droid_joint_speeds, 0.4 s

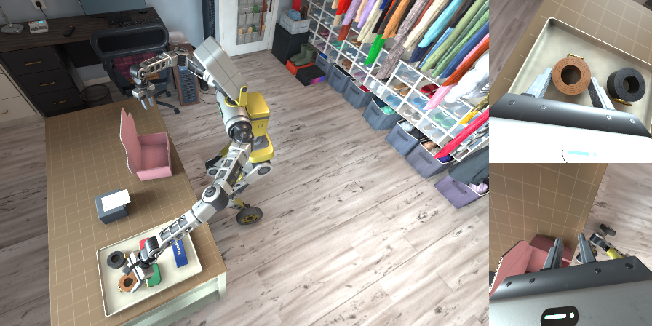R joints 106 48 -94 91 -79 97 -87, 476 -248 185, 0 0 -100, -76 -65 0, 29. L joints 86 57 -115 43 102 -28 12, 605 619 25, 61 26 -75, 40 -92 0, 69. Torso joints 282. Base. Camera 284 917 1104, -20 -57 -80, -97 25 6

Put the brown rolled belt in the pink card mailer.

[0.00, 0.00, 0.00, 0.00, 0.00, 0.00, 0.00, 0.73, 0.62, 0.32, -0.19, 0.78, -0.67, -0.37, 0.64, 0.41, 0.000, 0.000, 0.000, 0.000]
